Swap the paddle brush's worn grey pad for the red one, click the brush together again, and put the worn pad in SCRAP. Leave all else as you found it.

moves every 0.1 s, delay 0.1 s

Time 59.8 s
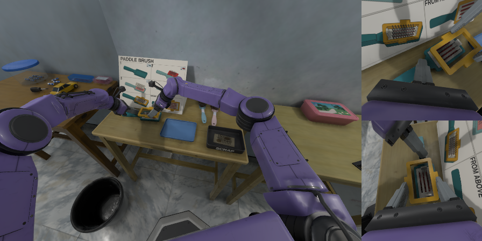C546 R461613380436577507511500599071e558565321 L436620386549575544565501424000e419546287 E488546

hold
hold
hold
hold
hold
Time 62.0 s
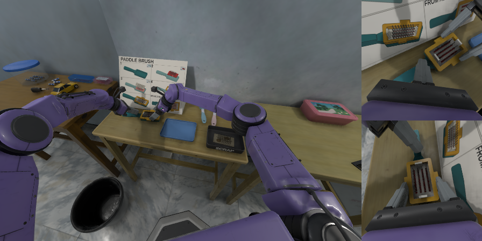C546 R460621382435575508512500599071e556571322 L436620387549575544565502424000e418547288 E488546

R499504503
R499501503
R499500503
hold
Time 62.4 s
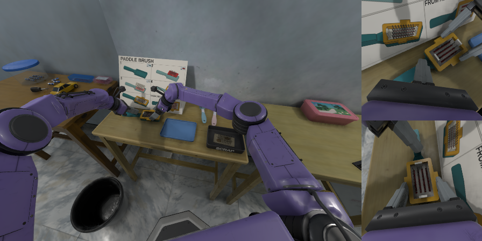C546 R461621382436576508512500599071e556569321 L436620386549575544565502424000e419546287 E488546

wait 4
R499500502
hold
hold
R499500502499501499517
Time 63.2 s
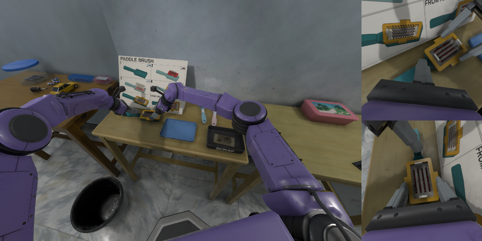C546 R461621382436577507511500599071e556568321 L436620386549575544565501424000e419546286 E488546

hold
R500503502499500499500
hold
hold
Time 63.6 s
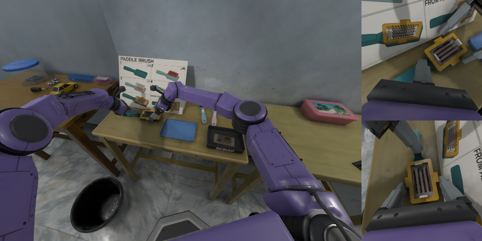C546 R461620382436577507512500599088e556568321 L436620386549575544565501424000e419546287 E488546

hold
R499500502 L500515499
R499495502 L500509499
R499487503 L500501499
R499481502 L500491499
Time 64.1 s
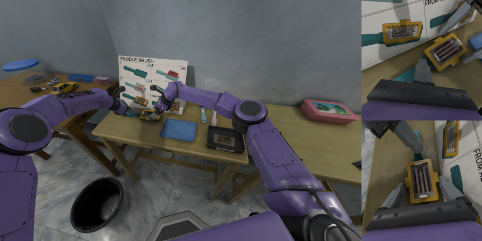C546 R461618381437577507512500599088e556567320 L437620386549576543565501424000e419546286 E488546

R500474499 L500480498499500501510
R502469496 L501469495500500500506
R509467487500500500503 L501467484500500500540
R517468477 L501468471500500500540
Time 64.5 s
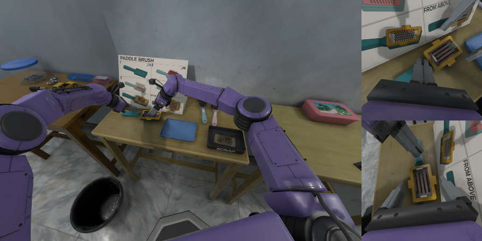C546 R461610381437577507512501599088e557563319 L437614384549576542565500424002e420542283 E488546

R524470468 L502469460500500500540
R527470462 L503469454500500500537
R525474464500500500503 L503473457499500500534e500462464
R519481473 L502481467e502473472
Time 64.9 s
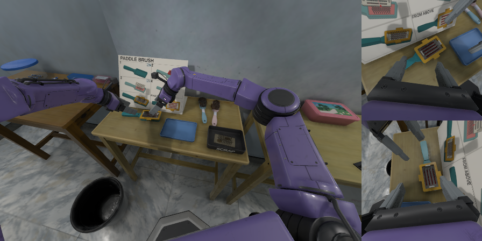C546 R470597369436577508512500599094e575552316 L438601370548576543566501425092e418523269 E488546

R512490484 L501489479499501500500
R505497493
hold
R500500499
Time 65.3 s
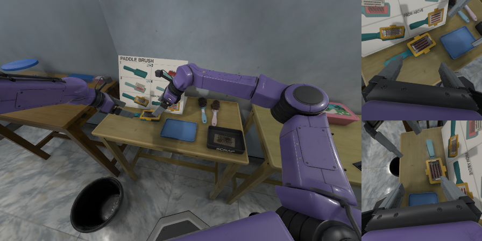C546 R474593363437577508512500599094e579550314 L438597363549576542565501424094e419519264 E488546

hold
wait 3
R500499499
R501499498
R501498498
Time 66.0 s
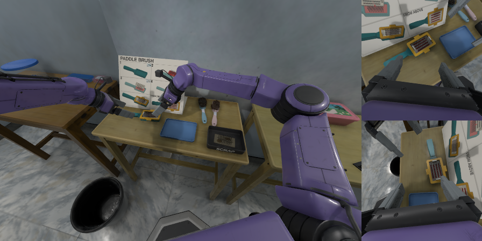C546 R474593363437577507512500599094e580550314 L438597363549577542565500424094e419519264 E488546

hold
hold
hold
hold
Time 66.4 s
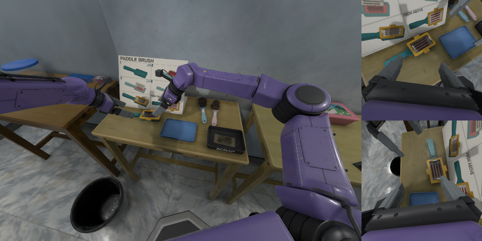C546 R474593362437577507512500599094e580550313 L438597363549577542565500424094e419519264 E488546

hold
hold
hold
hold
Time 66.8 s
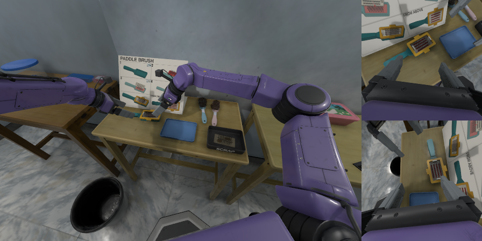C546 R474593362437577507512500599094e580550313 L438597363549577542565500424094e419519264 E488546

hold
hold
hold
hold
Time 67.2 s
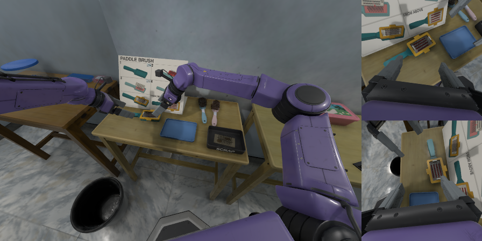C546 R474593362437577507512500599094e580550313 L438597363549577542565500424094e419519264 E488546

done
